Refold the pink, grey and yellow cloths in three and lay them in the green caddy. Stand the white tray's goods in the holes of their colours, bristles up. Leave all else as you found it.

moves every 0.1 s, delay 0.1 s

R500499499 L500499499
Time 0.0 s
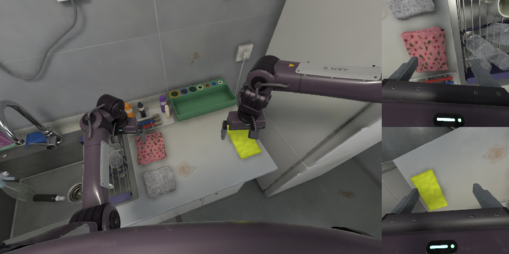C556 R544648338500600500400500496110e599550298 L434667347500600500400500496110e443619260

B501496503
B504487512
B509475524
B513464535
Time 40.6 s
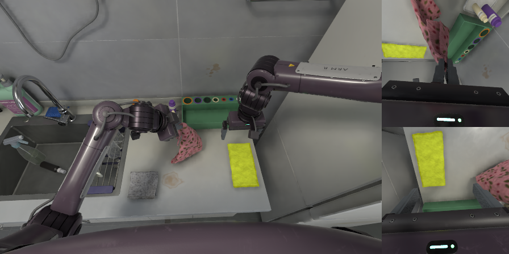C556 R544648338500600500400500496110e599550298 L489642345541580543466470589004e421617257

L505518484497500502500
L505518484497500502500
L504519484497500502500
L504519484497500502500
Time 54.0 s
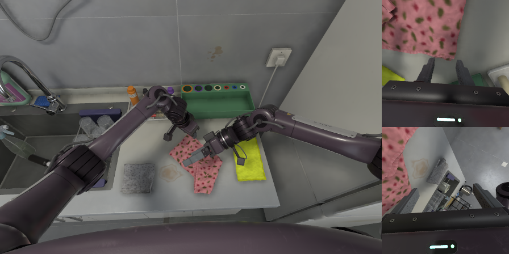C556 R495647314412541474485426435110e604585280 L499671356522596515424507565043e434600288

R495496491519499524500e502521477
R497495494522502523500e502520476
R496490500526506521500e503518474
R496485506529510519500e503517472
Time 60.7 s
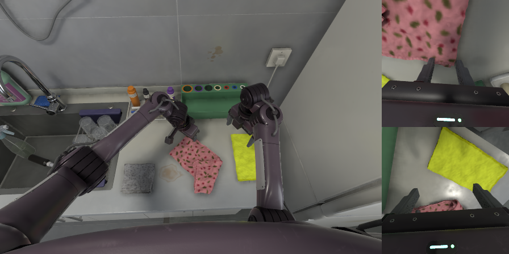C556 R547655345500600500554500416110e545621258 L499678357521597515424507564043e435601287

hold
hold
hold
L500499497501500500490
L501499496502501501490
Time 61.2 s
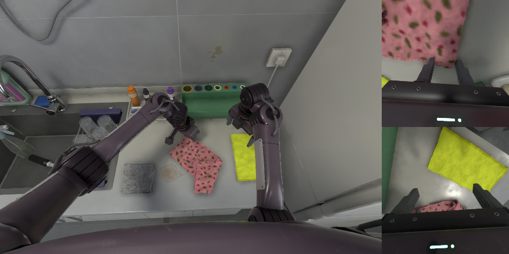C556 R547655345500600500554500416110e545621258 L499678356521596515424506564043e435601287

L502499497503501503490
L502499497504500504500
L502499497503500504500
L501499497502500503490
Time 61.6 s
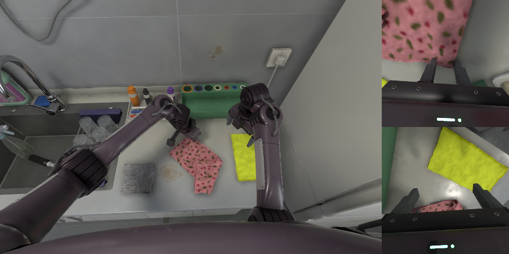C556 R547655345500600500554500416110e545621258 L500678355517597520424500565033e435602286

L501499498501500501490
L499500499500500500503
hold
hold
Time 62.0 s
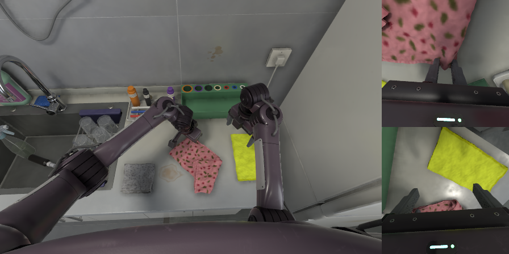C556 R547655345500600500554500416110e545621258 L500678355516597521424498565023e435602286

hold
hold
hold
hold
L502499497501499500490
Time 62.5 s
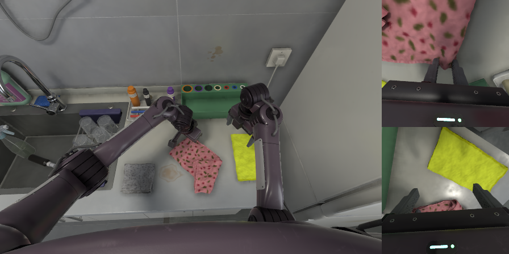C556 R547655345500600500554500416110e545621258 L500678355516597521424498565026e435602286

L503499496501499500490
L503500496500500500490
L503500497500500500490
hold
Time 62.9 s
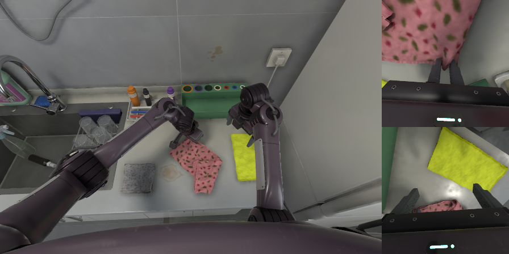C556 R547655345500600500554500416110e545621258 L502678354515596521424498564009e435603286

L500499498500500500503
L500499498500500500495
hold
L500499499500500500494
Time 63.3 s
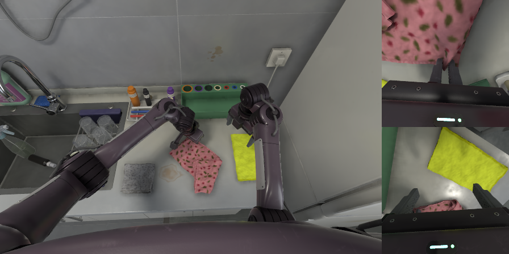C556 R547655345500600500554500416110e545621258 L502678354515597521424498564011e435603285

L500499499500500500494
hold
hold
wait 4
L498495498500501500500
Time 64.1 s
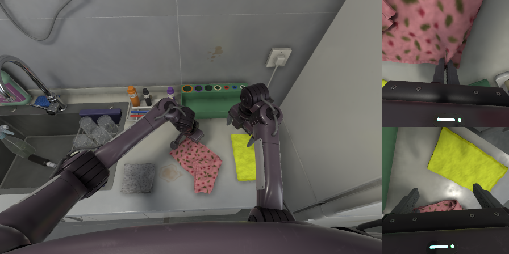C556 R547655345500600500554500416110e545621258 L502678354515597521423498564004e436603285

L496491497501503499500
L495487497501504499500
L494485495500504499500
L493483494500505498500
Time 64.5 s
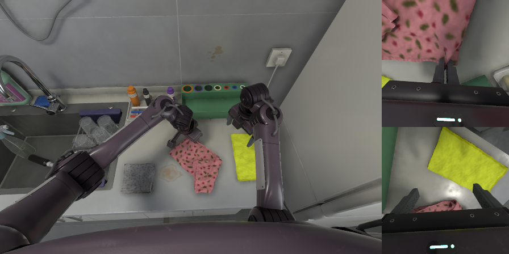C556 R547655345500600500554500416110e545621258 L499672352518596521428499569004e432602285

L491484493500506498500
L491486492501507499500
L492489491502508500500
L492491491502511500500
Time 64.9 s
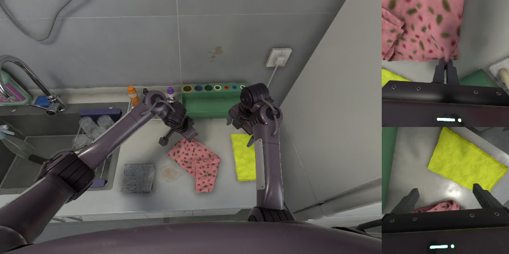C556 R547655345500600500554500416110e545621258 L496667350521595521435498576004e426603283

L491492491503514500500
L490493490504515500500
L491494488504515501500
L491494487504515501500
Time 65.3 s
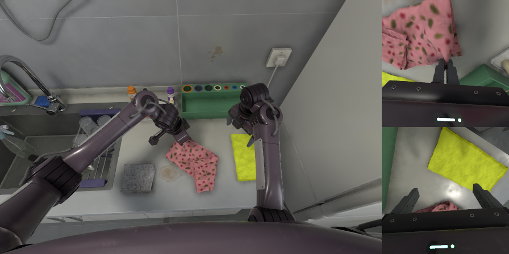C556 R547655345500600500554500416110e545621258 L492663345526594521456493589004e419602281

L491494486503514500500
L490495486503514501500
L490495485504515501500
L490496484504515500500
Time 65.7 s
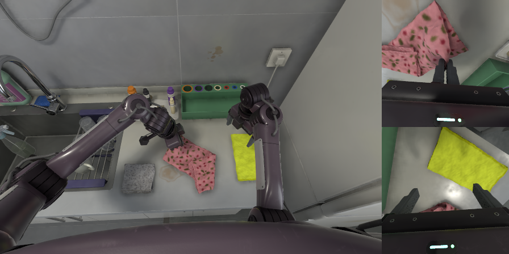C556 R547655345500600500554500416110e545621258 L487661339530593520477487596004e411601278

L490497483503514500500
L491498483503513501500
L492498485503512501500
L493498488502510500500
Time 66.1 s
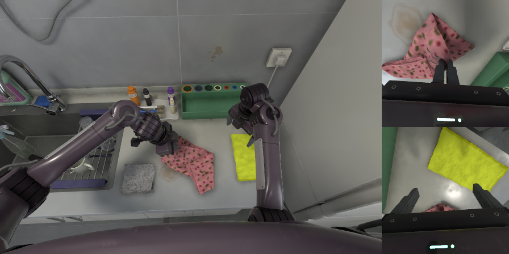C556 R547655345500600500554500416110e546621258 L483660332533593518496482598004e404600273

L495499490502507500500
L498500494501504500500
hold
hold
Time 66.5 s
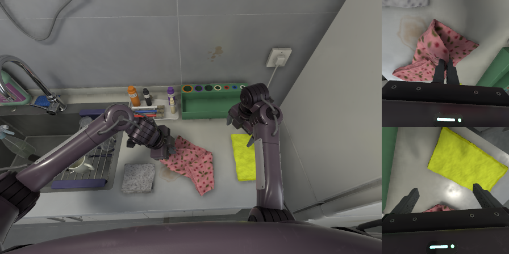C556 R547655345500600500554500416110e546621258 L482661331534593517501481598004e401599272

hold
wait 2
L501499499
hold
hold
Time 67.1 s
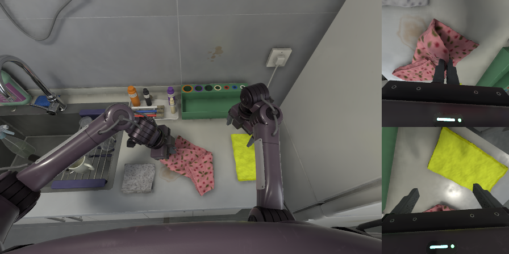C556 R547655345500600500554500416110e546621258 L483660331534593517501481598004e401599272

hold
L500499497501503501500
L501499494502506501500
L501499492503508502500
L500500490504510502500
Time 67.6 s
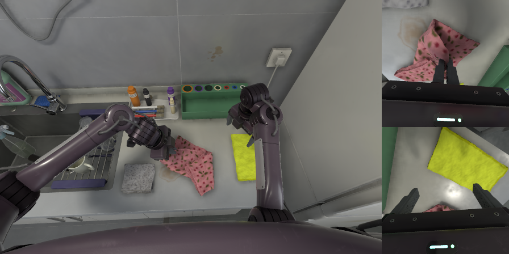C556 R547655345500600500554500416110e546621258 L483660329533593517509479597004e401599271

L500500489505512502500
L501500488505513503500
L501499488505513503500
L501499488505513503500
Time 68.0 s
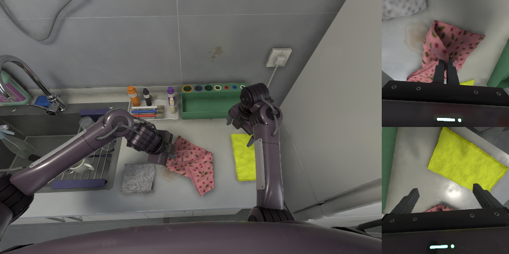C556 R547655345500600500554500416110e546621258 L483661325533593518526473593004e398598270

L501501488505514503500
L501501488505514502500
L501500488505513501500
L500500488505513502500
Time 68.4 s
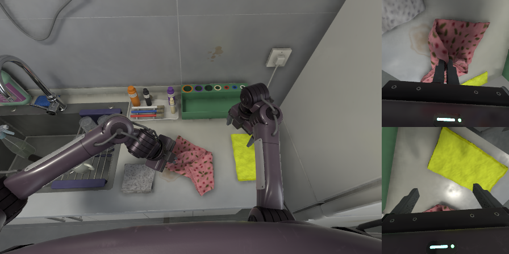C556 R547655345500600500554500416110e545621258 L483661320534592518545467583004e395597268

L501501488506513502500
L501501488506513501500
L501501488506513501500
L501501489506513501500
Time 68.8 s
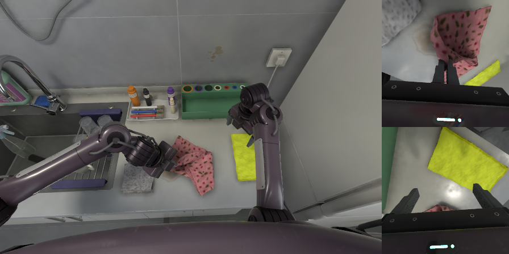C556 R547655345500600500554500416110e546621258 L483662314535591519563461567004e392596265

L501502490505512501500
L502502490504511501500
L501501492504509501500
L501500494503506501500
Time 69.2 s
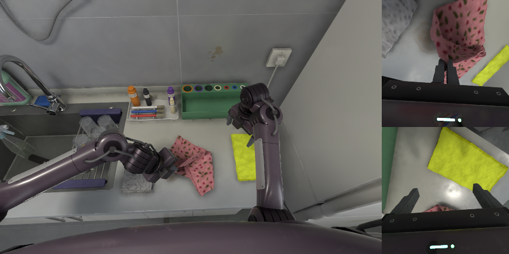C556 R547655345500600500554500416110e546621258 L484662311537591520574458552004e390595263

L501500496502503501500
L501500498501501500500
hold
L500499500
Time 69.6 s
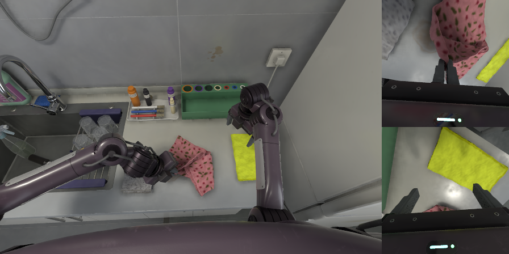C556 R547655345500600500554500416110e546621259 L484663310537590520576458549004e390595263

R500500499500500500493
R495501499499502502500
R491501499498503504500
R494501499
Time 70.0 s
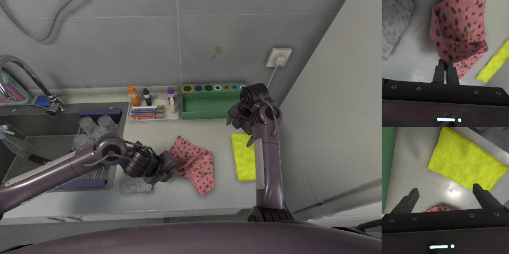C556 R545655345497600498552500415103e544620259 L484663310537590520576458550004e390595263

R498500499e506501500
Re511502498
R501499499e510501499
R496500500500501503487e503499502
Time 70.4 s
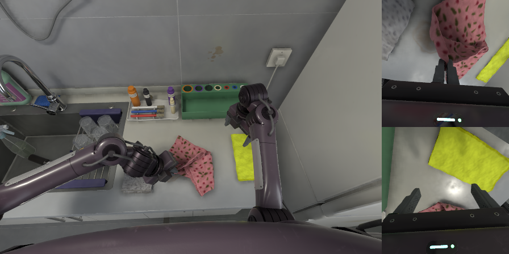C556 R544655345496600498552500414103e547621258 L484662310538590520576457550004e390595263

R486503500498504506500e491497504
R485503500498504506500e490497505
R493501500499502503500e499499504
R499499499e506501503
